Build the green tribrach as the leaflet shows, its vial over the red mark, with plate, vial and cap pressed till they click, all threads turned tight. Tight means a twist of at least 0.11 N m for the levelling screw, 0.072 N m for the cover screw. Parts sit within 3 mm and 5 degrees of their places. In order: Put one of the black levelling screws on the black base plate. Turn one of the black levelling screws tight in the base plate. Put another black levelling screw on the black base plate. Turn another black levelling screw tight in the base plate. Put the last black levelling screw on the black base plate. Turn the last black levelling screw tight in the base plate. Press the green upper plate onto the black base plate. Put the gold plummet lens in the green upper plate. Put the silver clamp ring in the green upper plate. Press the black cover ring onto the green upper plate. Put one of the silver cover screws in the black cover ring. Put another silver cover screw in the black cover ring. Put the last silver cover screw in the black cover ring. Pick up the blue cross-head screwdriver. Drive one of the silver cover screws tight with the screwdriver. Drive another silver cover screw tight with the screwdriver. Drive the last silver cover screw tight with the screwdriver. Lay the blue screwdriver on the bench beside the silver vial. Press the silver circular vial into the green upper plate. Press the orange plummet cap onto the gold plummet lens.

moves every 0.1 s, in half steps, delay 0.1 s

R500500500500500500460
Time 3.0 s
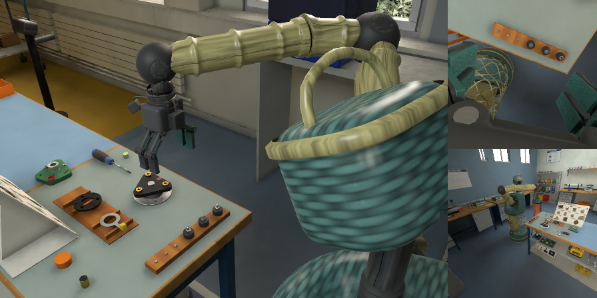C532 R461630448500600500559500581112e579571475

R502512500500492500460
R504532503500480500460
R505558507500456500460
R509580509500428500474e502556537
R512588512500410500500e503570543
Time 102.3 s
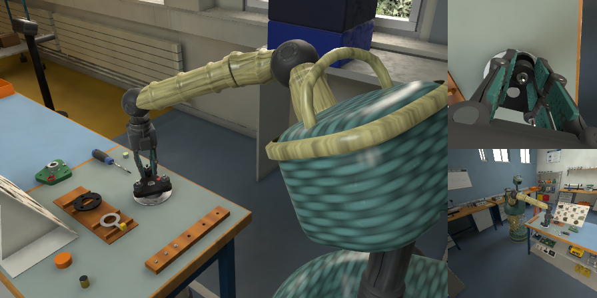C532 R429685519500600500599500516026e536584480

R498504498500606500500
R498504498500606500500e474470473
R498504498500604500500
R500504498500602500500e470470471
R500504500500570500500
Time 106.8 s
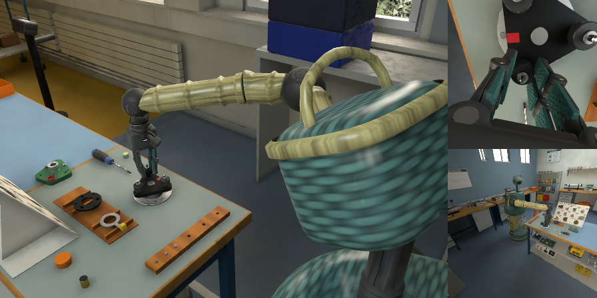C532 R429685519500600500406500466027e546607493

R500498498500600500500e495484493
R500498498500602500500
R500498498500604500500e493482493
R498498498500604500500
R498498498500604500500e493480491
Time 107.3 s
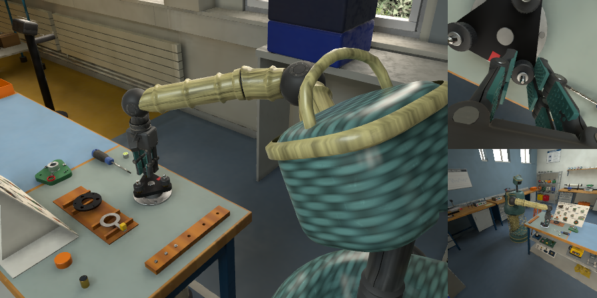C532 R429685519500600500420500560027e544602490

R498498498500604500500
R498498500500604500500e491480491
R498498500500604500500
R498498500502604500500e492476489
R498498500502604500500
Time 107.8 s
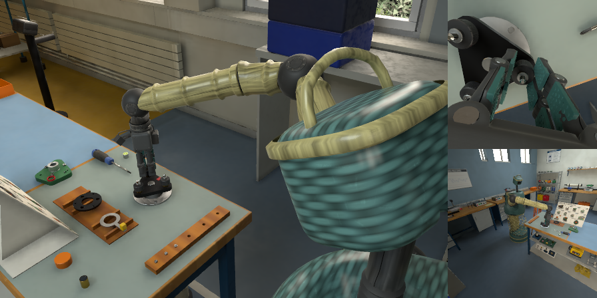C532 R429685519500600500497500600027e542597488

R498498500500604500500
R498498500502604500500e486472484
R498498500502604500500
R498498500500604500500e485472481
R498498500502604500500
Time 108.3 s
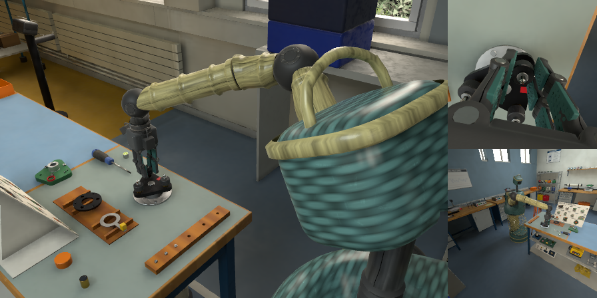C532 R429685518500600500588500548027e538588483

R498498500502604500500e481470479
R498498500500604500500
R500498500500604500500e478468474
R500498500502604500500
R500498500502604500500e473466469
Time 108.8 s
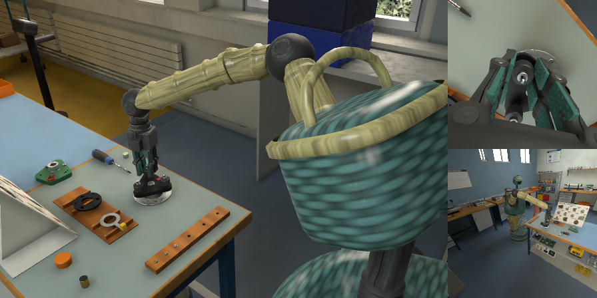C532 R429685518500600500588500452027e532579476

R500498500500594498500
R500498500500556498500
hold
hold
R500498498502500500511
